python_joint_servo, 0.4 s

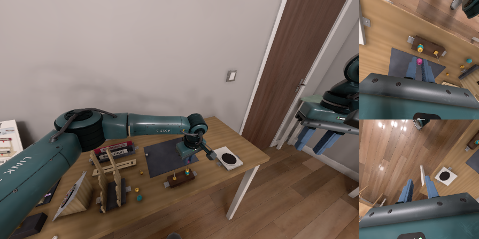R joints 95 79 -66 115 -76 115 -116, 350 -373 300, 1 0 -100, 42 91 1, 31. L joints 92 1 -100 80 -96 83 -71, 472 -53 116, 15 8 -98, -49 87 0, 15. Torso joints 437. Base. Camera 119 -4 538, 86 -3 -52, -4 -100 0
right.servo_j([1.650, 1.373, -1.155, 2.003, -1.335, 2.002, -2.021])
right.gripper.move(0.031)
left.servo_j([1.607, 0.019, -1.748, 1.393, -1.672, 1.455, -1.240])
left.gripper.move(0.015)
torso.move(0.437)
base.move(0.000, 0.000, 0.000)

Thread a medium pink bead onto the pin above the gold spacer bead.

right.gripper.move(0.032)
left.servo_j([1.592, 0.018, -1.759, 1.394, -1.684, 1.443, -1.233])
left.gripper.move(0.011)
